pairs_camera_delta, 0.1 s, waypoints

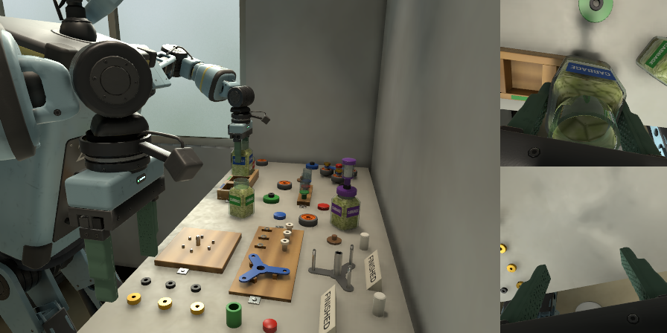R -137 113 422, 0 96 29, -22 29 -93, 80. L -29 -36 1305, 1 96 28, -30 27 -91, 66. Base. Camera 494, 0 -96 -28

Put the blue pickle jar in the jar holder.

R: position x=+0 y=+0 z=+0 rotation rx=-0.6 ry=+0.1 rz=-0.3 | L: position x=-30 y=+17 z=+22 rotation rx=-0.1 ry=-3.8 rz=-1.2 grip=-8 | base forward=+0 left=+0 turn_left=+0.0
